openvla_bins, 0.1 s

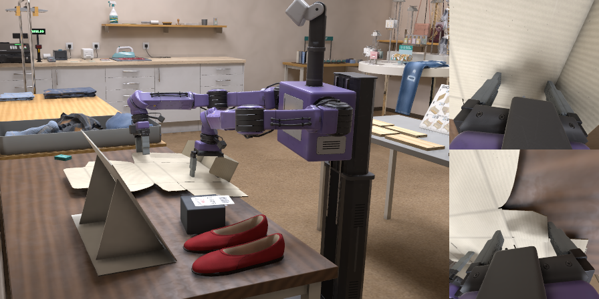R -335 11 2152, 8 100 0, -39 3 92, 94. L -74 91 1992, -12 97 19, 91 3 42, 94. Base. Camera 1379, 2 -97 -24

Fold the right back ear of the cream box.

130 120 121 128 128 128 255 128 128 128 130 129 126 255 128 128 128
